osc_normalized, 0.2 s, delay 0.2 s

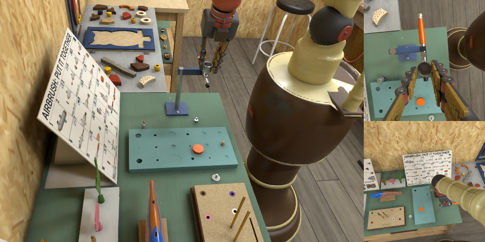R 434 91 233, 0 -22 -98, -100 1 0, 28. Base. Camera 634 854 713, -13 -72 -68, -99 9 10

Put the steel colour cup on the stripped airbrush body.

[-0.002, 0.003, -0.012, 0.000, 0.000, 0.000, 0.66, 0.000, 0.000, 0.000]
